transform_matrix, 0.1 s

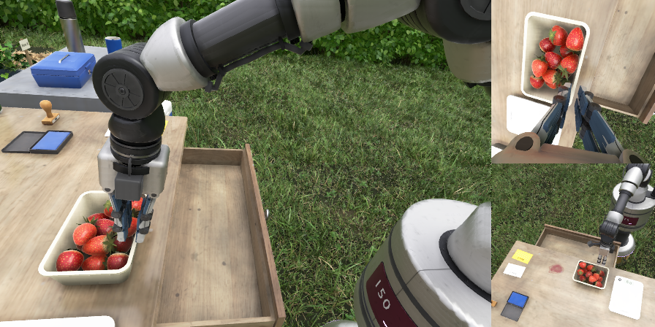R 641 -109 259, 16 0 -99, -99 0 -16, 15. Camera 521 200 626, -15 -79 -59, -99 10 11
matrix: -0.001 -0.988 0.156 0.641 -1.000 0.001 -0.005 -0.109 0.004 -0.156 -0.988 0.259; gripper: 0.015

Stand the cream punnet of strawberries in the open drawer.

matrix: -0.001 -0.988 0.156 0.642 -1.000 0.000 -0.004 -0.109 0.004 -0.156 -0.988 0.252
